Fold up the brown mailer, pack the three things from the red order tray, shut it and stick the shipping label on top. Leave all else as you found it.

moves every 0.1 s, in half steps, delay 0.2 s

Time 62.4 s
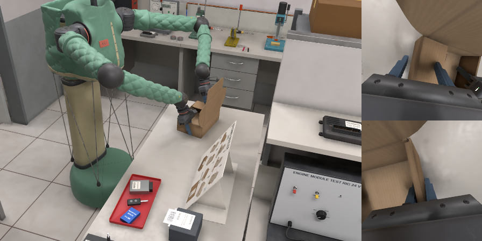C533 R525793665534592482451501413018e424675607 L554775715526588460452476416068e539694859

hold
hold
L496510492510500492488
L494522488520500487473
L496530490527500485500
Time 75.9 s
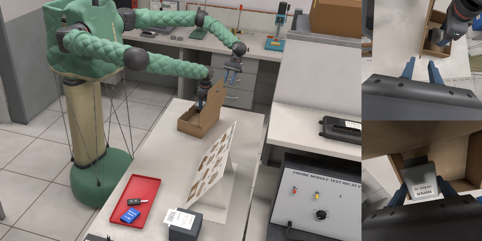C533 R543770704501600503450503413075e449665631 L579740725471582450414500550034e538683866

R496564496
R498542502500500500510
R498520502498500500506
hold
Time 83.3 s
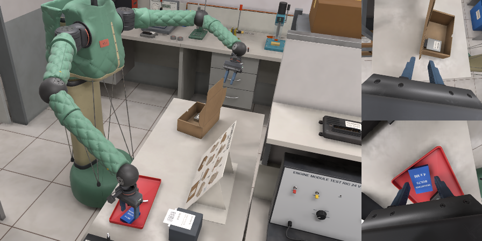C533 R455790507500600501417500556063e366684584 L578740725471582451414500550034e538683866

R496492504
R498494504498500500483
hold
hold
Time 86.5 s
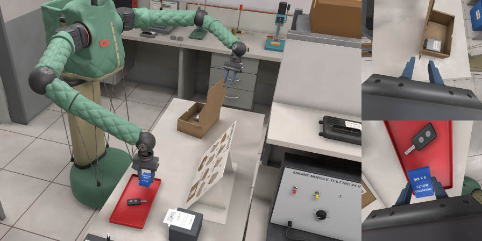C533 R470779553501600500402501520049e357671583 L578740725471582451414500550034e538683866

R536486609502474500500e548500504
R535488605502474502500e550498506
R535488603500474500500e554498506
R535488603500474500500e558498508
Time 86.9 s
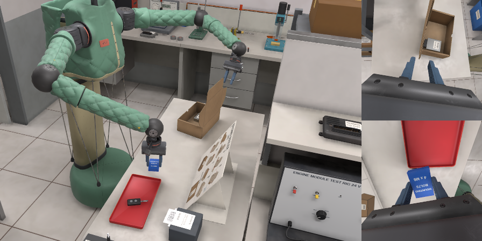C533 R477777576500600500400500501049e360668584 L578740725471582451414500550034e538683867

R537484603500474500500e558498508
R535488603500474500500e566500510
R535486605500474500500e570496512
R535488605502474500500e572500514
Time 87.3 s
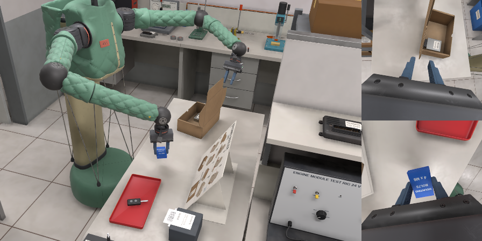C533 R485775598500600500402500481049e368666585 L578740725471582451414500550034e538683867

R537486605502474500500e573498516
R535488603500474500500
R535488603500474500500
R535488603500474500500e575500523
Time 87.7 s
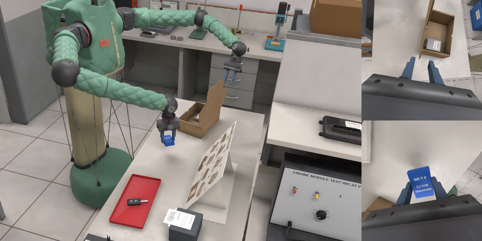C533 R492773620500600500407500463049e380663588 L578740725471582451414500550034e538683867

R535488603500472498500e581502527
R539488599500474498500e585504531
R545488596502474500500e589506535
R555490590502474500500e595510541
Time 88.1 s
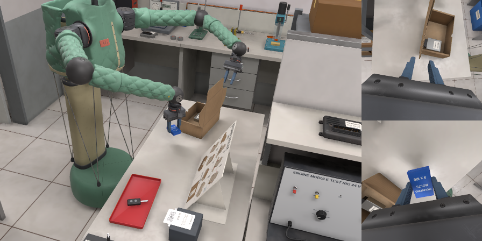C533 R500771642500600499417500445049e393662592 L578740725471582451414500550034e538683867

R563492580500474500500e595512545
R571494578500474500500e598514551
R578494575500474498500e598520555
R580494571500476498500e596524559
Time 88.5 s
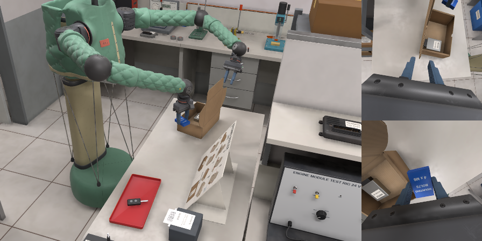C533 R513769661500600500429500430049e411662600 L579740725471582451414500550034e538683867

R582494571500474498500e594524563
R580494571500474498500e592528567
R574502566500476498500e582532565
R545536541500486500500e562548550
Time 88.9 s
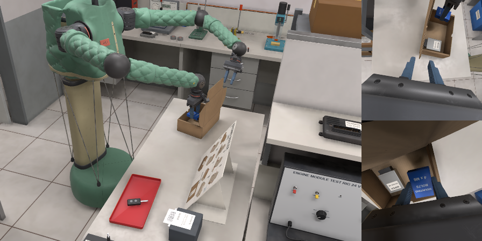C533 R530769677500600500443500418049e429664612 L579740725471582451414500550034e538683867

R514572512e539560531
R496592498e523568519
R494588498e521568519 Le505510484
R496568498500500498500e519558519
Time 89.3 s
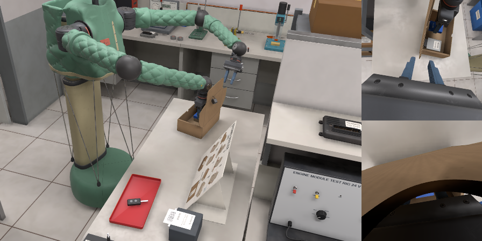C533 R539779685499600500451500413049e440670621 L579740725471582450414500550034e538682866

R498544500500500498510e515542517
R498516500500500498506 Le505512482
hold
hold
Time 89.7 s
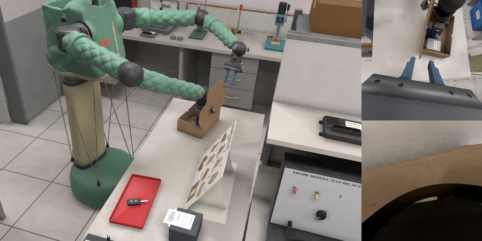C533 R539793684500600500451500413058e442679623 L579740725471582451414500550034e538682867

hold
hold
hold
hold
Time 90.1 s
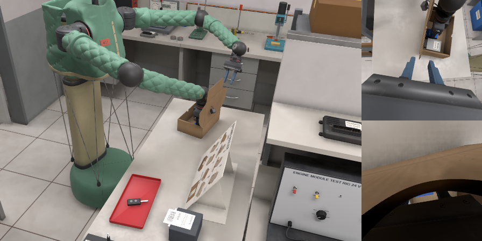C533 R538793685500600500451500413055e442680623 L578740725471582450414500550034e538683867

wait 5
R498500496 L496496496
R496500496 L496496494
L496496496
hold
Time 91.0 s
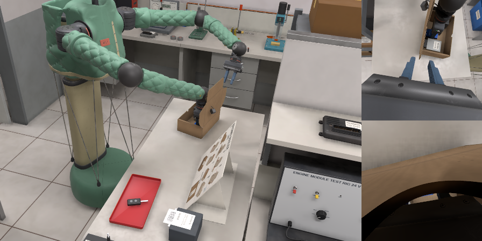C533 R538793684500600500451500413055e442680623 L578740725471582450414500550034e538683866

hold
R498450500
R498404500e498460498 L496496500e505508484
R494386496e494448496 Le505508482
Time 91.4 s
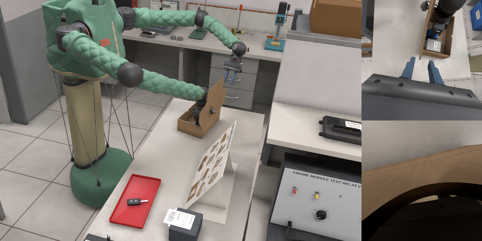C533 R538793684500600500451500413055e442680623 L578740725471582451414500550034e538683866

R482400489500498502500e486458490
R459434469500494502500e469470475
R432470446500492500500e449488458
R416490431500490500500e430496446
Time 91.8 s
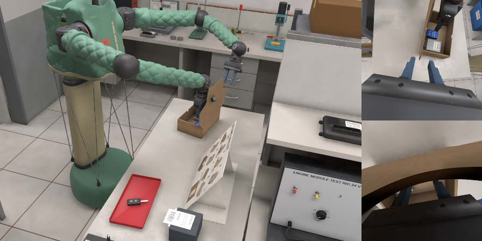C533 R536771683500600500452500412055e438668619 L578740725471582450414500550034e538683866

R412494427500488500500e428504448
R412498425500488500500e424504449
R420500425500488500500e427506456
R431500418500488502500e431506462
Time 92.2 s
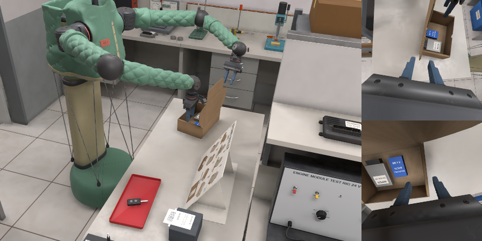C533 R519769668501600500459500409055e422663607 L578740724471582451414500550034e538683866

R441502410500490502500e433508466
R447506402500490500500e437514470
R451508396500488500500e437516472
R453508396500488500500e441516476
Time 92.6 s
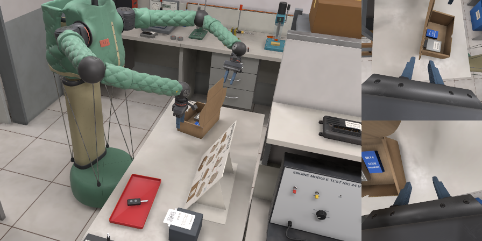C533 R506770649500600500466500406055e405663597 L578740725471582450413500550034e538683866

R453508396500488500497e441516478
R453506396500488500500e449516482
R453506398500488500500e450518484
R451508396498488500500e452518486
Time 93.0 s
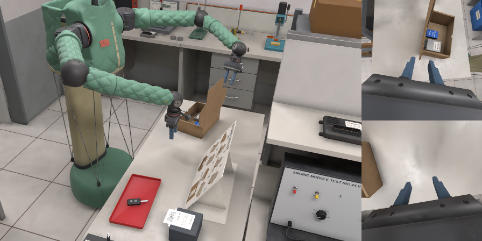C533 R497772627500600500475501403054e388664590 L578740724471582451414500550034e538683866

R453508398498488500500e454518488
R455506398500488500500e460518491
R455506398500488500500e464516493
R455506400498490500500e472514495
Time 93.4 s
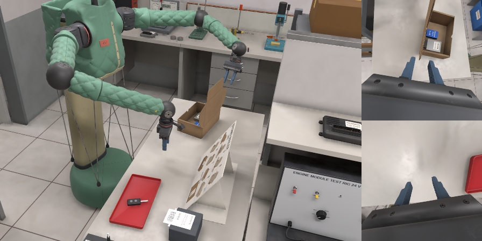C533 R488774605500600500484500401052e374666586 L578740725471582451414500550034e538683866

R453506398498488500500e472520495
R455504398500488500500e476516497
R453508400500488500497e486518498 Le507506478
R455506400498488500497e490518498
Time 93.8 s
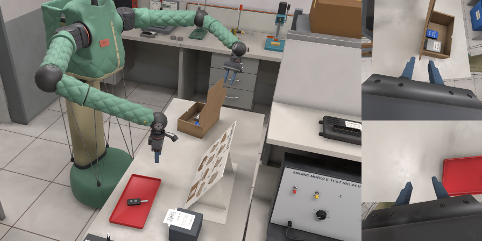C533 R479776583500600500493500400052e363668584 L578739724471582451414500550034e538683866

R455504398498488500500e494518498
R453510402498490500500e498522500
R455508400498490500500e502520500 Le505506484
R455504398498488500500e506520500
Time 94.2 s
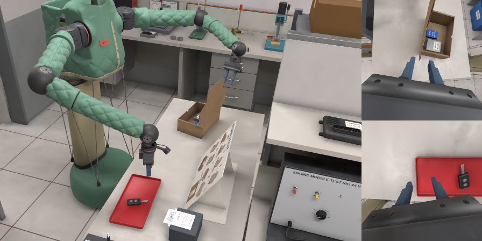C533 R470779561500600500502500400049e356671583 L578739724471582451414500550034e538683866

R455502402500488500500e514518500 Le507500478
R453508402500488500500e518524501
R459504409498490500500
R474500443498494500500
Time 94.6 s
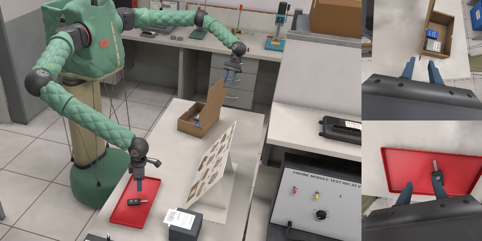C533 R461781539500600501511501401049e352674583 L578740724471582451414500550034e538683866

R491498482
hold
hold
hold
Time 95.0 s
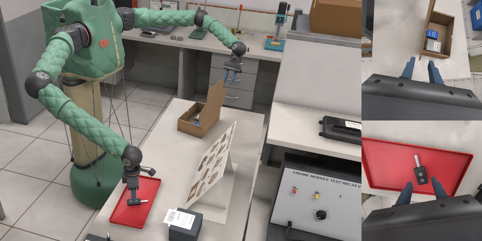C533 R457782528500600501514501401049e352676583 L578740724471582451414500550034e538683866

hold
R500496504 L500498504
R500496506
L500498506
R500494504
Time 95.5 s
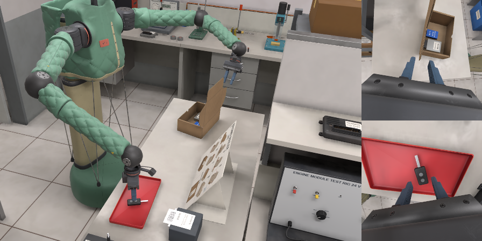C533 R457782528500600500514500401049e352676583 L578740724471582451414500550034e538683866

R500494504
hold
R498510502500498500500
R500540502
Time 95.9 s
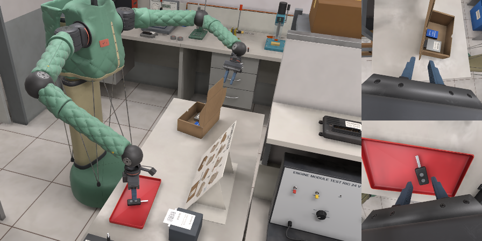C533 R457782529500600500514500401049e352676583 L578740725471582451414500550034e538683866

R500558502500498500500
R500550502e544530503
R498530502
R500510504
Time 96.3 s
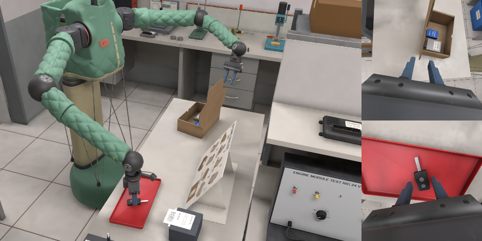C533 R457791528500600501516501401049e355680583 L578740725471582451414500550034e538683866

hold
hold
R498494502498500500482
hold
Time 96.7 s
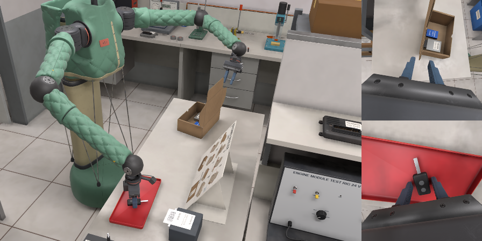C533 R457794528500600500516500401049e356681583 L578740725471582451414500550034e538683866

L500498502
hold
hold
hold
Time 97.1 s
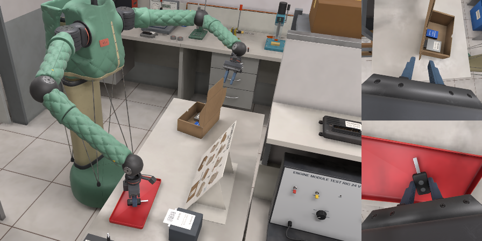C533 R457794528500600500516500401034e356681583 L578740725471582451414500550034e538683866

R498488502500500500496
R498468502
R500452504
R500448504
R498458504
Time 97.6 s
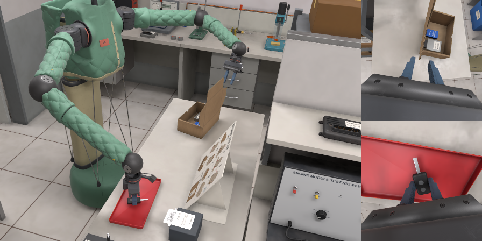C533 R457790528500600500516500401033e355680583 L578740724471582451414500550034e538683866

R498476502
hold
hold
hold
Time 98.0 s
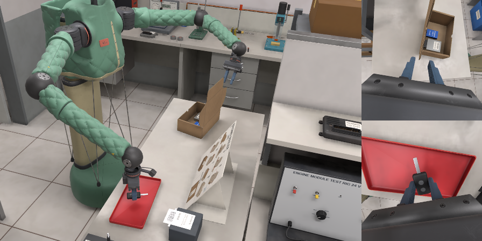C533 R457784528500600500516500401033e353677583 L578740725471582451414500550034e538683866

R515490545500504500504e522494501
R531484589500510500500e522488499
R540480607500512500500e526490501
R538482607500514500500e530492501
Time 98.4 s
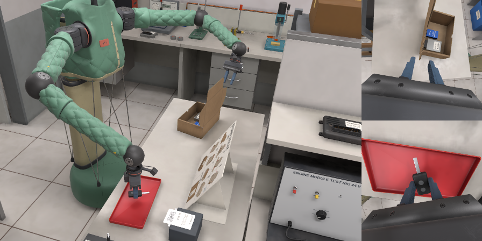C533 R460784534500600500514500401033e353676583 L578740724471582451414500550034e538683866

R541484605500514500500e538492501
R541486603502514500500e542496501
R539486603502512500500e542494503
R538486607502512500500e544492503 Le505506484
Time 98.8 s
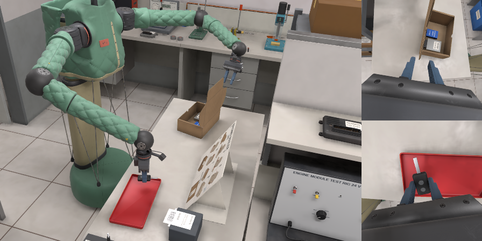C533 R468781556500600499504499400033e353672583 L578740725471582451414500550034e538683866

R537484605500512500500e548494504
R541480605500514500500e556494504
R537488603502514500500e558500506 Le507508478
R539486603502512500500e564496508
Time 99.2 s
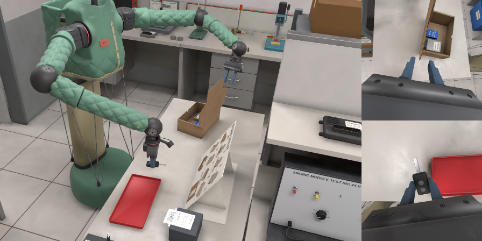C533 R476778579500600499494499400033e359669584 L578739725471582451414500550034e538682866

R539488603500512500500e562500508
R541482603500512500500e568496510 Le505506484
R537486601500512500500e570498512
R539488605500514500500e572500514
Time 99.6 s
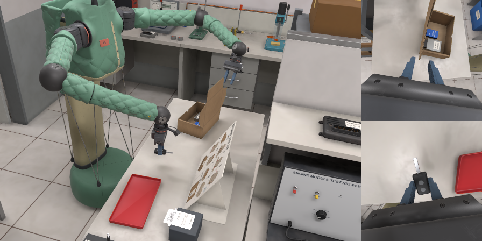C533 R484776601500600500485500401033e368667585 L579739725471582451414500550034e538682866

R539484603500514500500e575498517
R537486601502512500500e581496521
R537486603502512500500
R539486603500512500500
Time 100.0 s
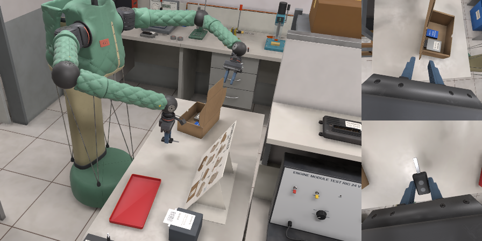C533 R492773622500600499475499403033e380665587 L578740725471582451414500550034e538683866

R539486601500512500500e585502529
R541488597500514500500e587498533
R547488598498514500500e595500539
R549490592496512502500e597506543
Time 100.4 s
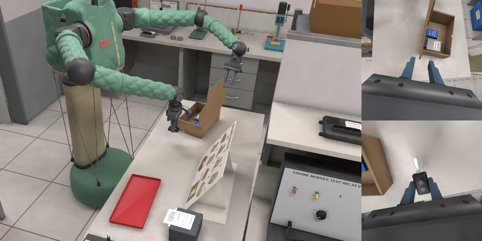C533 R501771645500600500466500406033e394663592 L579740725471582451414500550034e538683866

R555490590496512502500e606508554
R559494588494512502500e606506560
R561494586492512502500e606508566
R559500580492512504500e604514569
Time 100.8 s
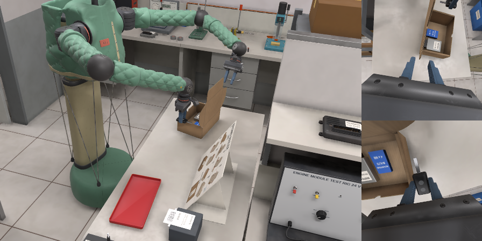C533 R512770665498600497457496410033e413662601 L579740725471582451414500550034e538683866

R534534547496508502500e574534550
R509572516e543556527
R494590498e526568515
R494586494e525566517
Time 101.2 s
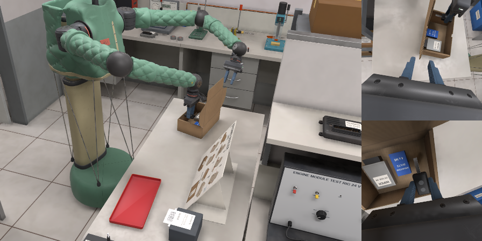C533 R522774678495600492451491413033e431663614 L579740725471582450414500550034e538683866

R496564498
R498542500500500500510
R498522502500500500506
hold
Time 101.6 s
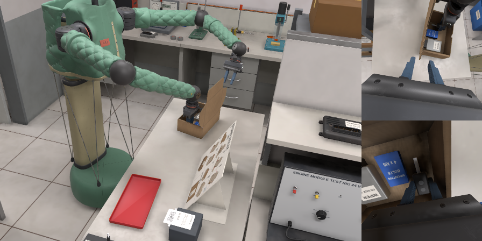C533 R522791678496600493451491413033e434673616 L578740725471582451414500550034e538683866

hold
hold
hold
hold
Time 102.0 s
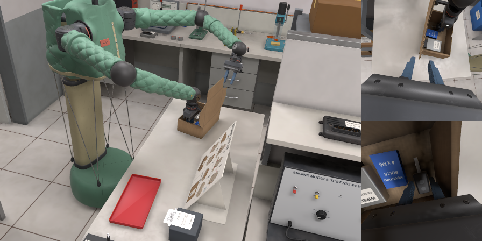C533 R522793678496600493451491413039e435676616 L578740725471582450414500550034e538683866

hold
hold
R496496500
hold
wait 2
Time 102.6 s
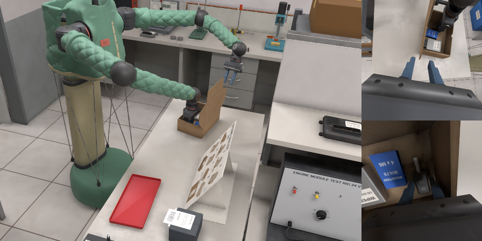C533 R522793678496600493451491413039e435676616 L579740725471582450414500550034e538683866

hold
hold
R496498496 L496496498
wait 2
R496498500 L496496498
hold
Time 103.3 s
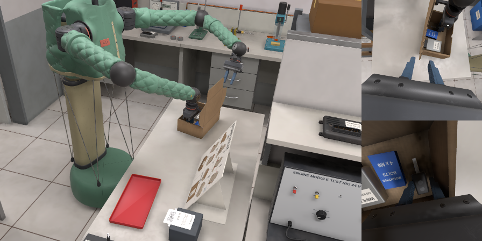C533 R522793678496600493451491413039e434676616 L578740725471582451414500550034e538683866

R496492500
R498456500
R498412500e496462498
R498388498e494444498
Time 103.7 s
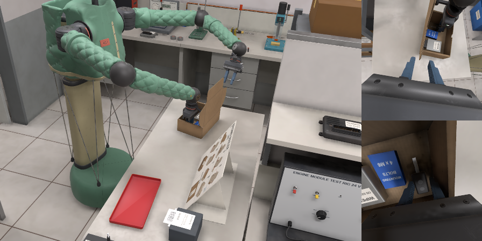C533 R521792678495600493451491413039e434675615 L578740725471582451414500550034e538683866

R496394498500496498500e492450498
R496418488502486494500
R495448476506474490500
R495468466508468488500
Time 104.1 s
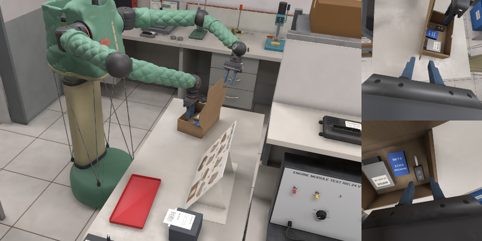C533 R522771677497600493453492412039e431663613 L578740725471582450414500550034e538682866

R497472466508466488500
R495474466508466486500
R495472470508466486500e463508477
R495472470508464486500
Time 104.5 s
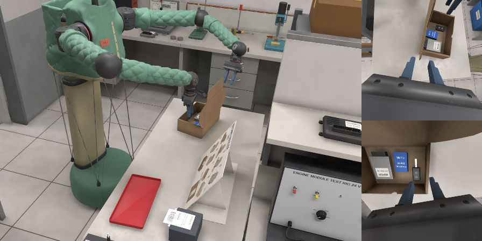C533 R522764671506600499475501403039e421661606 L578740724471582451414500550034e538683866

R495472472508466486500
R495474468508466486500
R495472468508466486497
R495470468508466486500
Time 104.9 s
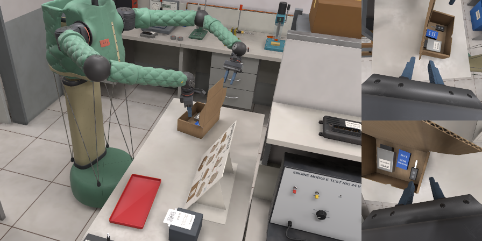C533 R521759664515598508501508400039e410662600 L578740725471582450414500550034e538683866

R493472468508466486500e470522485
R493472468508466486500e472518487
R493472470508464486500
R493472472508464486500
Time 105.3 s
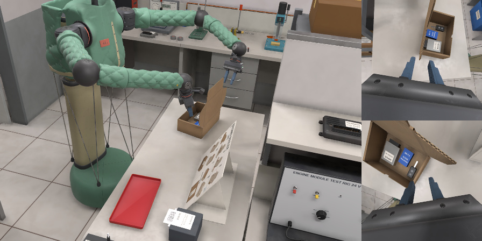C533 R521753657521596519527513405036e399665594 L578740724471582451414500550034e538683866

R493472470508466486500
R493470468508466486500
R493472468506466486500
R503474472507466484500 L496496500
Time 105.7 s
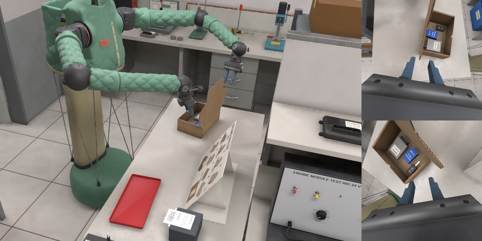C533 R520748651524592531552515416036e391669591 L578740725471582450414500550034e538683866

R511476472507466484500e508526502
R523478475505468482500
R533480477503470478500
R539482477503468476500
